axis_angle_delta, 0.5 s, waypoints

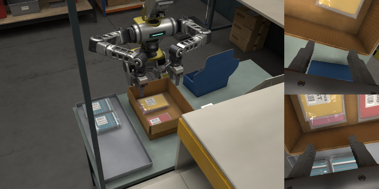R 471 -278 164, 1 -4 -100, 100 4 0, 60. L 460 -49 164, 0 4 -100, -100 -5 0, 60. Base. Camera 1590 -729 1200, -69 29 -66, 39 92 0

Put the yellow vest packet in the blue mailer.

right position: -1.3 -0.1 -8.3; rotation: -0.89 0.02 -0.46 7.3
left position: 0.1 -1.8 -8.3; rotation: 0.88 0.00 -0.48 7.8
